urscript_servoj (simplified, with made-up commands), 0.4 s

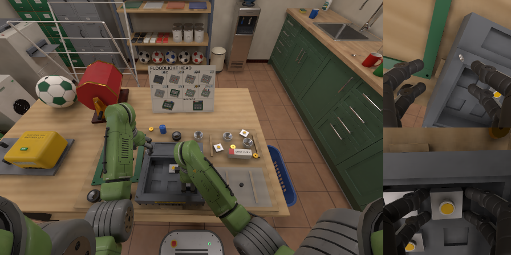R joints -37 -34 76 62 132 133 -11, 354 14 72, -3 0 -100, -100 1 3, 48, tips 18 -32 146, 18 32 146, -18 32 146, -18 -32 147. L joints 6 -28 86 53 122 145 -134, 460 238 147, 0 0 -100, 34 -94 0, 62, tips 18 39 147, 18 -39 146, -18 -39 147, -18 39 147. Torso joints 801. Base. Head 0 52. Camera 107 1 781, 62 0 -78, 0 -100 0
right: servoj([-0.6483, -0.5891, 1.3196, 1.0802, 2.3063, 2.3155, -0.1881])
right: rq_move(159)
right: set_thumb([0.018, -0.032, 0.146])
right: set_index([0.018, 0.032, 0.146])
right: set_middle([-0.018, 0.032, 0.146])
right: set_ring([-0.018, -0.032, 0.147])
left: servoj([0.1070, -0.4815, 1.5026, 0.9240, 2.1318, 2.5357, -2.3473])
left: rq_move(129)
left: set_thumb([0.018, 0.039, 0.147])
left: set_index([0.018, -0.039, 0.146])
left: set_middle([-0.018, -0.039, 0.147])
left: set_ring([-0.018, 0.039, 0.147])
set_torso([0.801])
set_base([0.000, 0.000, 0.0000])
set_head([0.0016, 0.9013])

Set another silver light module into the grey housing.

right: servoj([-0.5547, -0.3963, 1.3941, 0.7264, 2.2584, 2.5708, -0.4342])
right: set_index([0.018, 0.031, 0.146])
left: rq_move(130)
left: set_thumb([0.018, 0.040, 0.146])
left: set_ring([-0.018, 0.039, 0.146])
set_base([0.000, 0.000, -0.0001])
